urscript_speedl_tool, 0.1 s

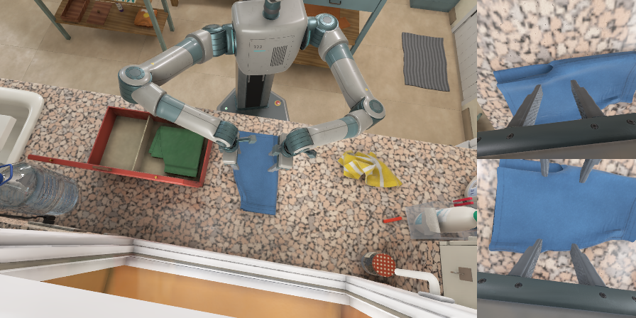R 4 1020 337, 15 99 -2, -9 -1 -100, 60. L 152 1022 329, -22 97 3, -9 0 -100, 60. Base. Camera 1987, 1 95 32, 100 -1 0

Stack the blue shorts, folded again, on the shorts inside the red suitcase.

speedl(in_tool([0.004, -0.007, 0.065, 0.00, 0.00, 0.00]), a=5) # right
rq_move(135) # right
speedl(in_tool([-0.008, 0.003, 0.062, 0.00, 0.00, 0.00]), a=5) # left
rq_move(135) # left
set_base([0.000, 0.000, 0.00])
